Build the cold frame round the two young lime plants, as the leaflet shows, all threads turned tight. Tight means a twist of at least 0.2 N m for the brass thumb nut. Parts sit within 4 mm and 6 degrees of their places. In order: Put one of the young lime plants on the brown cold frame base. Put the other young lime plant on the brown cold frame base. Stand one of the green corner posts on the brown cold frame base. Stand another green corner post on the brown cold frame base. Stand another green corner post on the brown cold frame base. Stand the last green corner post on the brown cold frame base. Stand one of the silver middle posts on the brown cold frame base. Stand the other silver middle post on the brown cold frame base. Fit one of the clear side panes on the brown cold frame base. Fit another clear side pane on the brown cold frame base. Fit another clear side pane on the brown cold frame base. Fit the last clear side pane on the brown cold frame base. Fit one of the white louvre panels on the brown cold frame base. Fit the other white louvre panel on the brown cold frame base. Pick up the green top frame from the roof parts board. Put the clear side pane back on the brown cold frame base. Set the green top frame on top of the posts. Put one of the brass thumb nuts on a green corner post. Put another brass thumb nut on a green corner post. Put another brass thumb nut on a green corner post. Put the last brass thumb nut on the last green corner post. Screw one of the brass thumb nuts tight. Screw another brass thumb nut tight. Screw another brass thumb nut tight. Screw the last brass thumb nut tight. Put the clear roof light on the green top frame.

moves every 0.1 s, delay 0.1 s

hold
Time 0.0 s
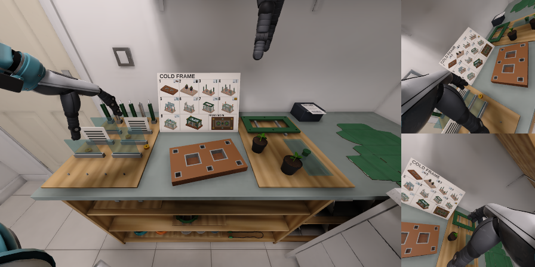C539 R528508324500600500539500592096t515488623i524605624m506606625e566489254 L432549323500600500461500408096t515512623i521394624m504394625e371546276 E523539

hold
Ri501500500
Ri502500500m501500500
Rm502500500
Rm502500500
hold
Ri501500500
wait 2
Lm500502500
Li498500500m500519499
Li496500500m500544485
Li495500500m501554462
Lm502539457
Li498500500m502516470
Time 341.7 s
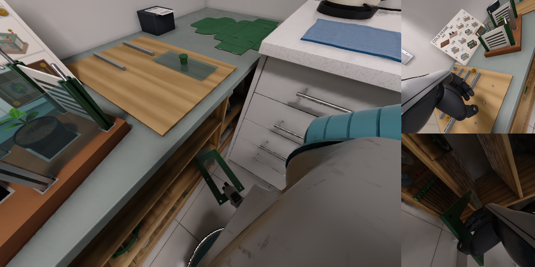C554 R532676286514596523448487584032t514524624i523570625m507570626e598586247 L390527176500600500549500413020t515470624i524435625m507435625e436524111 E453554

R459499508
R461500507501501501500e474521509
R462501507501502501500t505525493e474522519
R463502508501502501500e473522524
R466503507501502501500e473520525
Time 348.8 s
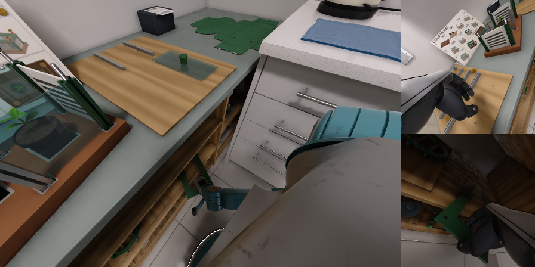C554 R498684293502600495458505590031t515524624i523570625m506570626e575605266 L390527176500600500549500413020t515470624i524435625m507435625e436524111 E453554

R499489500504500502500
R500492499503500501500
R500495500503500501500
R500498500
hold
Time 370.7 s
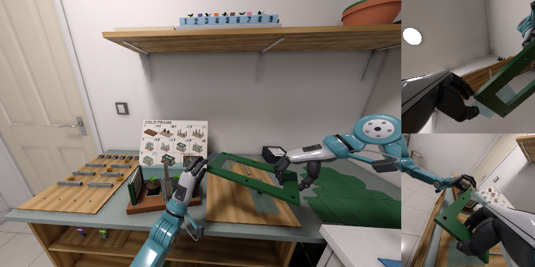C520 R567570331489599501415491552031t515524625i523570625m506570626e621561266 L502568352552489585503599510027t515474625i524433625m507432626e442616256 E498520

L504499506
hold
hold
hold
hold
hold
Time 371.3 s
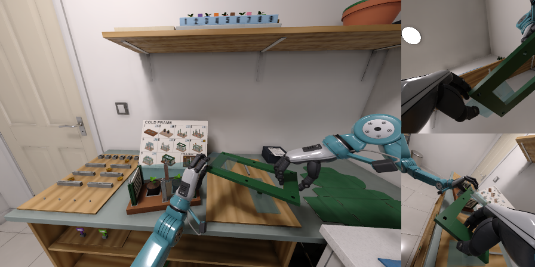C520 R567570331489599501415490552031t515524625i523570625m506570626e621561266 L504568355552489585503599510027t515474625i524433625m507432626e443615258 E498520

L499501499
hold
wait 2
L501499501500501500500
L501499503
L501500504499501500500
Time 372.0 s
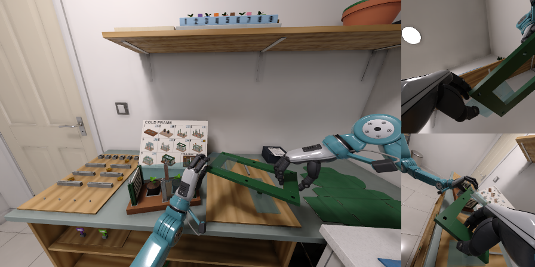C520 R567570331489599501415490552031t515524625i523570625m506570626e621561266 L504568355552489584503599510027t515474625i524433625m507432626e443615258 E498520

L501500503499501500500
L501500502499501500500
hold
hold
Lt500496500i500502500m500503500
Lt500494500i500504500m500506500
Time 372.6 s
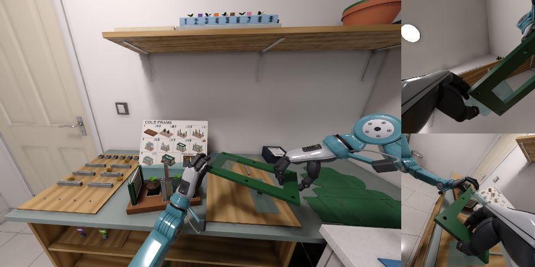C520 R567570331489599501415490552031t515524625i523570625m506570626e621561266 L504568356554491584503600509027t515474625i524433625m507432626e443614260 E498520

Lt500494500i500505500
Lt500495500i500505500m500506500
Lt500495500i500505500m500506500
Lt500495500i500505500m500506500
Lt500495500i500505500m500506500
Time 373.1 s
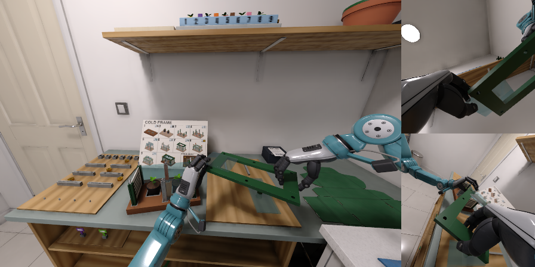C520 R567570331489599501415490552031t515524625i523570625m506570626e621561266 L504568356554491584503600509011t515466625i524439625m507441626e443614260 E498520

Lt500495500i500505500m500506500
Lt500495500i500505500m500505500
Lt500499500i500505500m500501499
Lt500495498i499501499m499504498
Lt500490496i499502498m499506497
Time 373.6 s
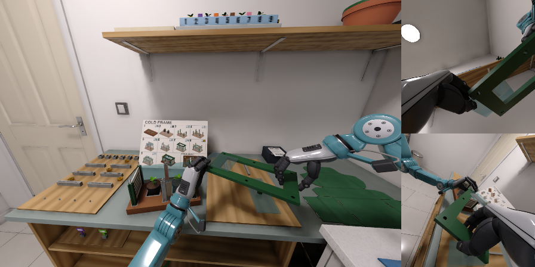C520 R567570331489599501415491552031t515524625i523570625m506570626e621561266 L504568356554491584503600509001t515462625i525446626m507447627e443614260 E498520

Lt501485495i498504498m499508497
Lt501486495i499505498m499508496
hold
Li499506498
hold
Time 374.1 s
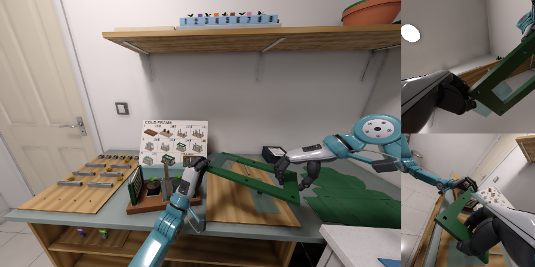C520 R567570331489599501415490552031t515524625i523570625m506570626e621561266 L504568356554491584503600509000t515460624i524446625m506448626e443614260 E498520

hold
L499500498
L498500496
L496500493
L494500491
L493500489
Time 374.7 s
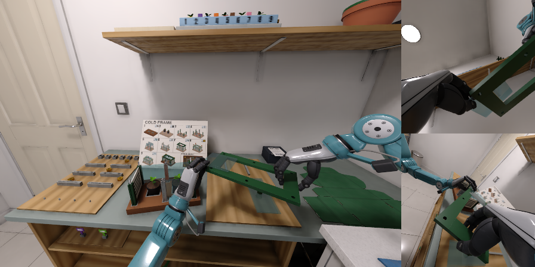C520 R567570331489599501415490552031t515524625i523570625m506570626e621561266 L504568354554491584503600509000t515460624i524447625m506448626e442615258 E498520

L493499488
L493500488
L493500488
L493500489
L494499490
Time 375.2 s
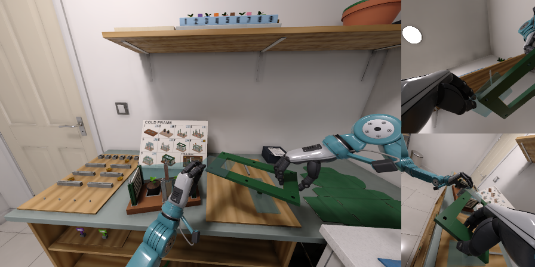C520 R567570331489599501415490552031t515524625i523570625m506570626e621561266 L500568348553491584503600509000t515460624i524447625m506448626e438618253 E498520

Rt502527491 L495500493
L497500495
hold
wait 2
Lt500493498i499503499m500504498
Lt501500500i500501500m500501500
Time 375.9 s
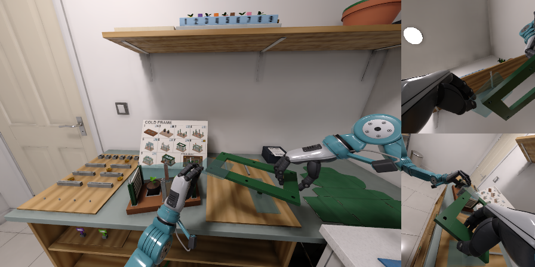C520 R567570331489599501415490552031t515524624i523570625m506570626e621561266 L498568345553491584503600509000t515460624i524447625m506448626e436619250 E498520

Lt500501500i500499500m500499500
Lt500501500i500498500m500498500
Lt500501500i500497500m500498500
Lt500502500i500497500m500497500
Lt500508499i500492500m500491499
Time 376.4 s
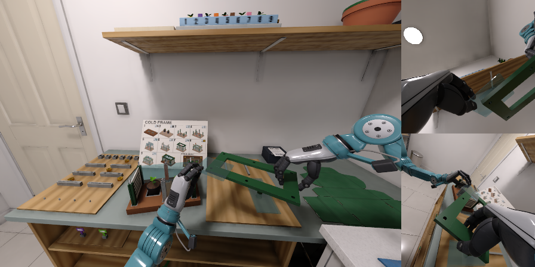C520 R567570331489599501415490552031t515524624i523570625m506570626e621561266 L498568345554491584503600509003t515463625i524445625m506445626e437619250 E498520

Li500492500m500491499
hold
Lt500502500
hold
hold
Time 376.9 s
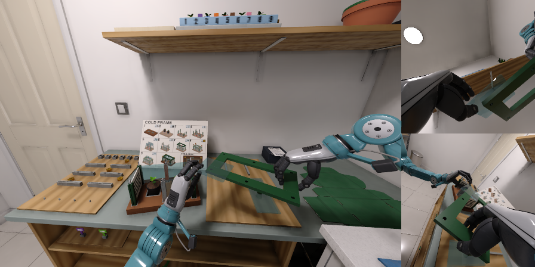C520 R567570331489599501415491552031t515524624i523570625m506570626e621561266 L498568345554491584504600509020t515471624i524436625m506436625e437619250 E498520

L501500499
L503500498
L506500495
L510500493500499501500
L512500492
L513500492500499500500
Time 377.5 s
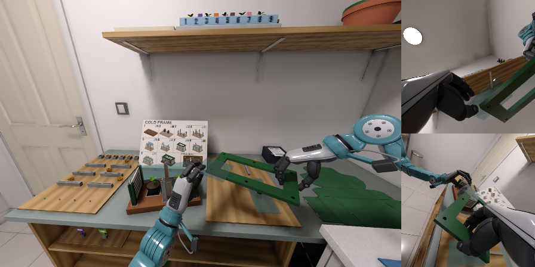C520 R567570331489599501415491552031t515524624i523570625m506570626e621561266 L500568343553491584503600509020t515471624i524436625m506436625e439620249 E498520

L511500493500499500500
L509500494
L505500496500499500500
hold
hold
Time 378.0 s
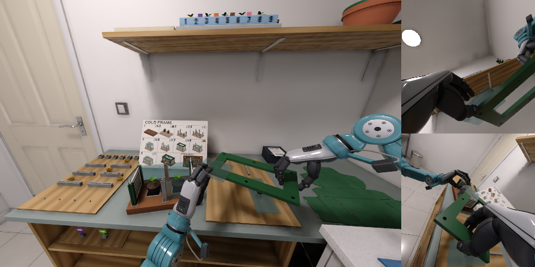C520 R567570331489599501415491552031t515524624i523570625m506570626e621561266 L505568340552491585503600509020t515471624i524436625m506436625e444621246 E498520

hold
L500501500501501500500
L500503500501502499500
L500504501501502498500
L500503501501501498500
